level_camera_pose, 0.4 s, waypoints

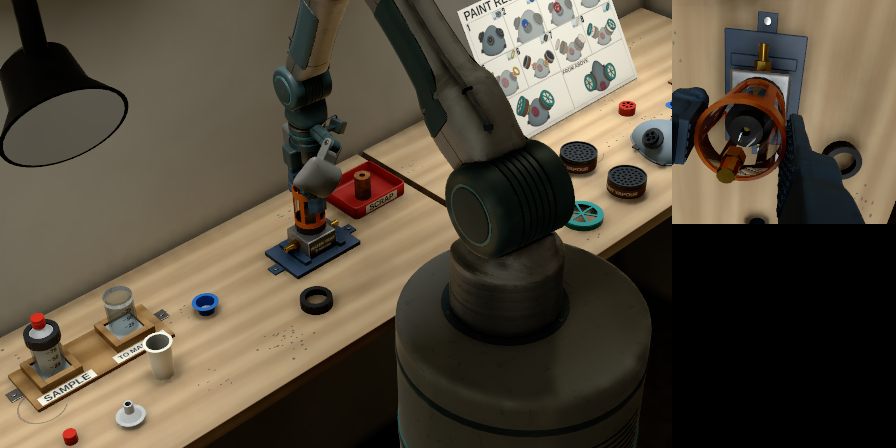R -103 1158 1612, 2 100 0, 48 -1 -88, 58. Base. Camera 1279, -3 60 80, 100 6 0
R474790653502600500548499412058 B500500500

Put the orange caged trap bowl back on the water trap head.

R467790653500600500453500412046
